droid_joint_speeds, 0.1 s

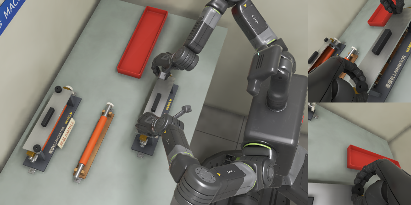R joints 133 29 -116 118 -103 83 -67, 487 -125 119, 0 0 -100, 89 -45 0, 20, tips 14 30 124, 24 63 125, 7 66 126, -10 43 56, -22 41 51. L joints 156 38 -143 129 81 -33 63, 442 130 119, 0 0 -100, -89 46 0, 21, tips 14 -29 124, 24 -64 126, 6 -66 126, -10 -43 55, -22 -42 50. Torso joints 181. Base. Camera 219 784 1456, 16 -49 -85, -95 -33 1

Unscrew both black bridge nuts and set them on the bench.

[-0.01, 0.62, 0.02, 0.24, -0.29, -0.89, -1.58, 0.95, 0.002, -0.028, 0.006, 0.000, 0.015, 0.006, 0.001, 0.010, 0.005, 0.000, 0.000, 0.000, 0.000, 0.000, 0.000, -0.48, -0.18, 0.82, 0.05, -0.12, -1.55, 1.75, 0.94, 0.001, 0.012, 0.001, 0.000, 0.000, 0.000, 0.002, -0.012, -0.004, 0.001, 0.005, 0.015, 0.000, 0.000, 0.000, -0.007, 0.000, 0.000, 0.00]
